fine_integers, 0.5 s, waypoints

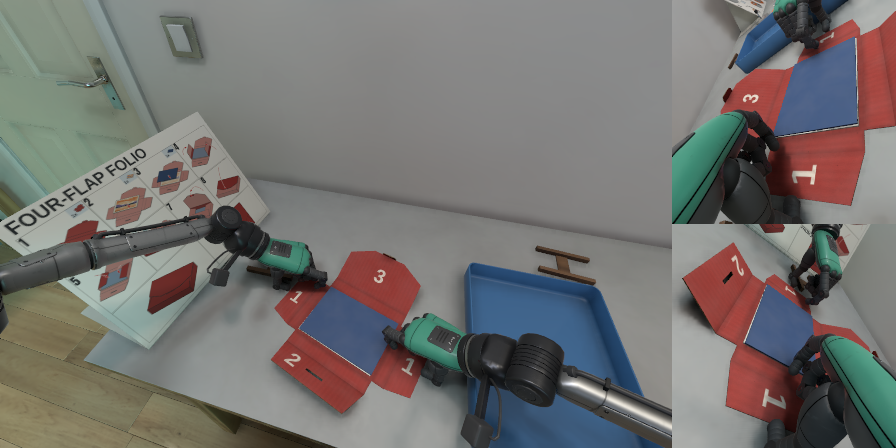R 356 -104 764, 10 14 -99, 60 78 17, 33, tips 15 14 109, 15 80 110, 6 44 74, -10 40 66, -21 39 60. L 494 107 764, -1 -18 -98, -2 98 -18, 33, tips 15 -14 109, 15 -80 110, 6 -43 74, -10 -40 66, -21 -39 59. Base. Head 4 38. Camera 133 5 1317, 72 6 -70, 7 -100 -1
35617,-10425,76377,9826,29222,2561,3335,1510,1364,10877,1522,8022,11023,626,4377,7418,-989,4035,6621,-2092,3915,5957,49377,10729,76412,289,-31180,2867,3307,1476,-1371,10881,1527,-8037,11004,610,-4318,7395,-960,-4000,6582,-2126,-3918,5938,0,0,0,705,6629

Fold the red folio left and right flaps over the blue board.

36107,-9513,76744,9798,29161,2602,2228,1519,1347,10908,1501,8006,11016,625,4378,7428,-994,4037,6635,-2103,3901,5871,48725,9825,76680,291,-31186,2867,3354,1566,-1311,10990,1525,-7995,11067,611,-4319,7405,-967,-3983,6521,-2059,-3923,5958,-17,-8,-2,698,6626
